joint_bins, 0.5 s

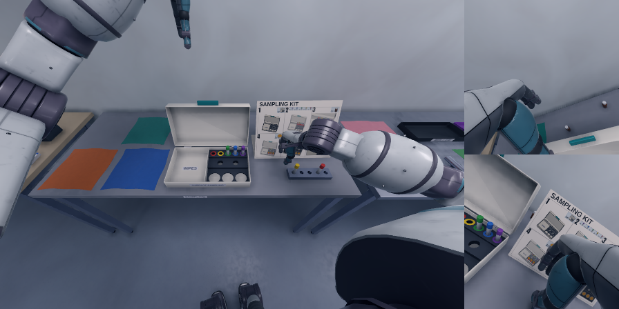R joints 15 69 -18 136 33 -79 64, 500 -352 143, 0 0 -100, 97 -23 0, 44, tips 21 26 153, 30 90 155, 6 90 154. L joints 99 17 -55 86 49 -104 51, 785 -22 530, 0 0 -100, -100 0 0, 119, tips 22 14 152, 30 -130 154, 6 -130 154. Torso joints 548. Base. Head -14 50. Camera 130 -19 673, 62 -15 -77, -24 -97 0

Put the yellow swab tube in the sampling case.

68 196 150 126 128 191 175 95 128 128 128 128 128 128 128 128 128 127 128 128 128 128 128 128 255 128 128 128 128 128 128 128 128 128 129 128 128 128 128 128
